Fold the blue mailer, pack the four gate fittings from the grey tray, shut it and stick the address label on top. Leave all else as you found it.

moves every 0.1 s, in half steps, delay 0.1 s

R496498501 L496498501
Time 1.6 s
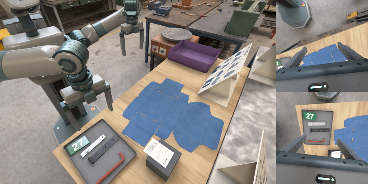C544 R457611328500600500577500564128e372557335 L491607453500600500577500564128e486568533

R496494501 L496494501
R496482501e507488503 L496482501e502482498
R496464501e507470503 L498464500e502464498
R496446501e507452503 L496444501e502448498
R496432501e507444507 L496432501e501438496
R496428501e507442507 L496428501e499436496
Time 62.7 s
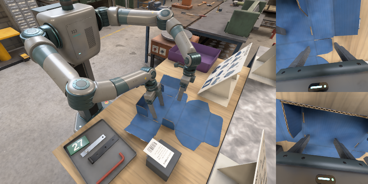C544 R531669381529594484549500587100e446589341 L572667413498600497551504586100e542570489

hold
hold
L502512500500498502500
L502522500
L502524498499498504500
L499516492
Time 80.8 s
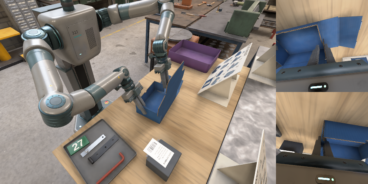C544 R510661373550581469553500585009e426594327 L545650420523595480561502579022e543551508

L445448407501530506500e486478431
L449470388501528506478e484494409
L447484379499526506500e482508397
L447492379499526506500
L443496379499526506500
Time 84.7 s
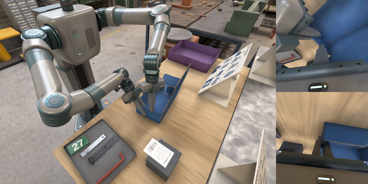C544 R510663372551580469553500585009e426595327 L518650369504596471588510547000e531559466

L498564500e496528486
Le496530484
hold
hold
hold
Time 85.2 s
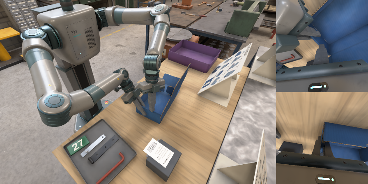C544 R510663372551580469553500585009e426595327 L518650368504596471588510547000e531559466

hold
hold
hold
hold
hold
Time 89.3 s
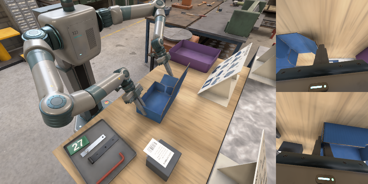C544 R510663373550581469553500585009e426595327 L563662459546582464553507584000e537571559

R493498497 L495496497
hold
hold
hold
hold
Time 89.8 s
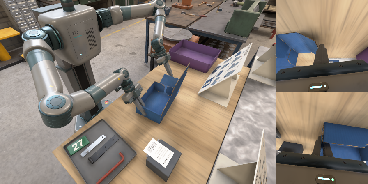C544 R510663372550581469553500585009e426594326 L563662458545582464553507584000e537571559

L486494486491500505500
L473490472480498513500
L466488461472498518500
L463492455468498519500
L464498451470500519500
L469494454472500516500
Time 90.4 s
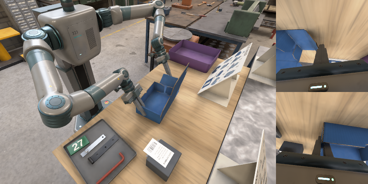C544 R510663372550581469553500585009e425594326 L559661453540580455551522583000e536573562

L471482458474502516500
L474472461476502516500e499502504
L474460463478500513500e497494507
L472450462478502513500
L477456469477500512500
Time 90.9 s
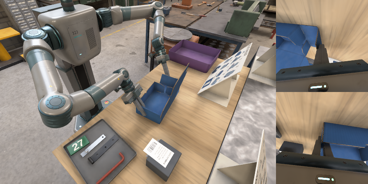C544 R510663372550581468553500585009e425594326 L554657446531575441548541578000e535574564

L482466476478500513530
L485478480479500511500
L485488480481502511540
L479498471481502511536
L474502459481500511540
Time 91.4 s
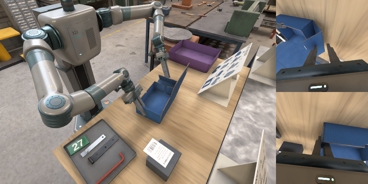C544 R510663372550581469553500585009e425594326 L551650440525568431543556571040e533575567

L466504449485500508521
R498500500 L458502440491500505500
L450500427489500506500e524536444
L445500417489500508492
L450504425500500500500
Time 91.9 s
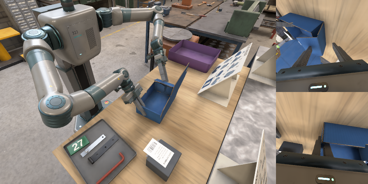C544 R510663372550581469553500585009e425595326 L545651430521562424540565564086e536582561

L461510443515502490487
L475510467526502484500
L486510486528500484500
L493510495526500484500
L496510499526500484490e517472439
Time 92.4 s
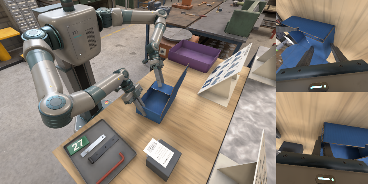C544 R510663372550581469553500585009e425595326 L538652420524567429543558569069e541584546

L498510500524500484500e515470439
L496506499524502484500e512470435
L496508501524502486500
L498506500524502486490
L498508502524500486490
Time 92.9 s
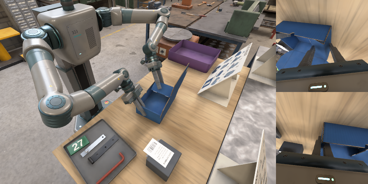C544 R510663372550581469553500585009e425594327 L538654419532575441548540578059e544578535

L498504500524500484500
L498506500524500484500
Re502500500 L500506502524500484490e504476433
L501506504524500484490
L498504502526500484500
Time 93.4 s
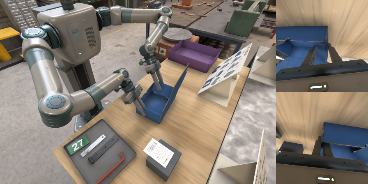C544 R510663372550581468553501585009e425594327 L538656420540580455551521583042e545574522

L498504502528500484500
L501504504526500486490
L503508508517500489490
L501512508508502497490
L504514512
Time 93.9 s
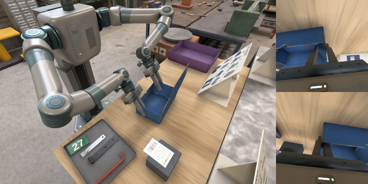C544 R510663372550581468553500585009e426594326 L539657421549582469552501585031e545570509

L504516514500500502490
R501496506502498500500 L506516513500500502490
L504516512500500502490
L503516510500500502490
R501498504 Le500500500
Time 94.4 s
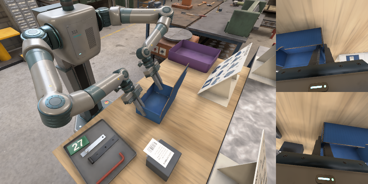C544 R509663372550581469553500585009e425594326 L540658422549581469553500585017e545571511

hold
L501512504502500500500
L501512504502500500494
hold
L501510504502500502497
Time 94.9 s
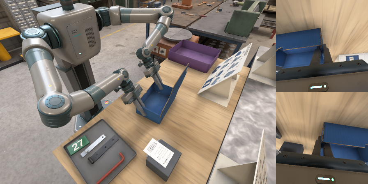C544 R509663372550581469553500585009e425594326 L540659423549581469553501585011e545570512

hold
hold
hold
hold
hold
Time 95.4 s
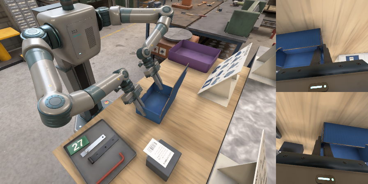C544 R509663372550581469553500585009e425594326 L540659423549581469553501585010e545570512

hold
hold
L498508502
hold
R501496504502498500513
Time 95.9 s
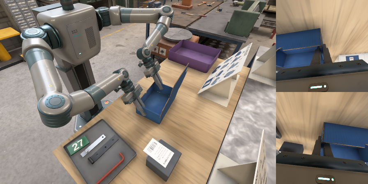C544 R509663372550581469553500585009e425594326 L540659423549582469553500585010e545570512

hold
hold
R500498500500500500500
R487482506500496502500
R467448519503490506500
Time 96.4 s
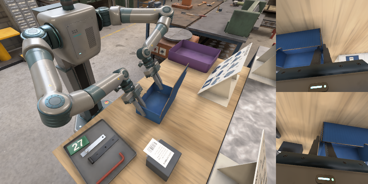C544 R510663372550581470552500585022e425593326 L540659423549581469553500585009e545570511

R452416533506482511500
R450398546508476515500e489420483
R480404554511474517500
R527428561511472517500
R573454566511474517478
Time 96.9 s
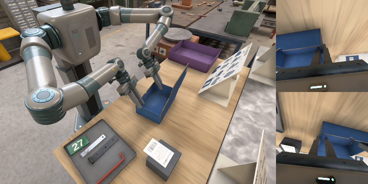C544 R503648378548585478542500591022e423582323 L540659423549581469553500585009e545571511

R603474565509474517500
R613482566508476515500e590478561
R617486563508476515500
R611488568510476513500
R607494577510476513500
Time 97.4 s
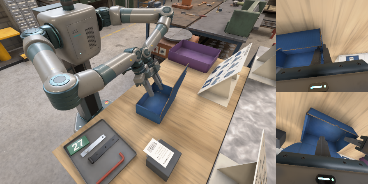C544 R522642391540591492525498597000e439576333 L540659423549582469553500585009e545571511

R598500588510476513500
R590506598508478513500
R577518597508478511500e577516594 L498506500500500500496
R564538587507482509500e568526591
R544544566505486505500
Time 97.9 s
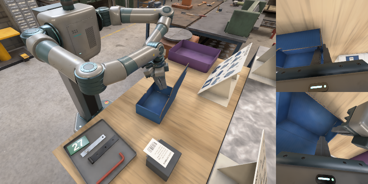C544 R542643409530595504510493599000e457577351 L540659423549582469553500585009e545571511

R524532539
hold
hold
hold
hold
